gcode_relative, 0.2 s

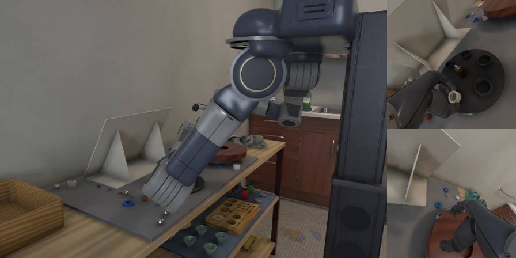R 546 -387 139, 6 -4 -100, 84 -53 7, 68, tips 15 5 124, 23 87 126, 6 89 125, -10 40 66, -21 39 60. L 460 -33 52, 0 0 -100, -94 34 0, 27, tips 15 -24 124, 24 -66 125, 6 -66 125, -10 -42 56, -22 -42 51. Base. Camera -110 762 455, 51 -84 -20, -85 -52 1

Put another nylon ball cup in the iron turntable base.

T1 G91 G1 X-10.0 Y-36.1 Z0.1 A-1.9 B-2.8 C-9.1 S60.3
T1 M100 (thumb) 0.1 5.9 -0.3
T1 M100 (index) -0.1 -2.2 0.0
T1 M100 (middle) 0.0 -1.6 0.0
T2 G91 G1 X0.5 Y1.1 Z17.6 A0.0 B0.0 C0.0 S33.2
T2 M100 (thumb) -0.1 3.1 0.6
T2 M100 (index) 0.1 -3.2 0.2
T2 M100 (middle) 0.0 -3.2 0.2
